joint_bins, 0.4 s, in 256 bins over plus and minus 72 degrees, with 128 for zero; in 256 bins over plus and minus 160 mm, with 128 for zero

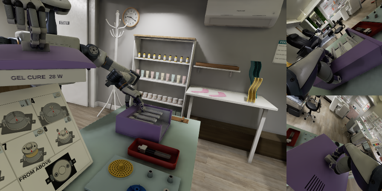R joints 101 38 -62 95 -109 102 -131, 583 -180 1192, 0 0 -100, 100 1 0, 11, tips 21 34 124, 23 62 127, 7 59 125, -10 43 56, -22 42 51. L joints 30 60 -46 136 12 -94 80, 480 286 879, 23 10 -97, -88 -39 -25, 46, tips 15 -4 125, 14 -88 125, 6 -44 70, -10 -41 62, -21 -40 56. Torso joints 644. Base. Camera 1086 -281 1199, -68 69 -27, 69 72 9

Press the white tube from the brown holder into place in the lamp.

128 128 128 128 128 128 128 1 126 128 128 128 128 128 128 128 128 128 128 128 128 128 128 128 128 128 128 128 128 128 83 128 128 128 128 128 128 128 128 128 128 128 128 128 128 128 128 128 128 128
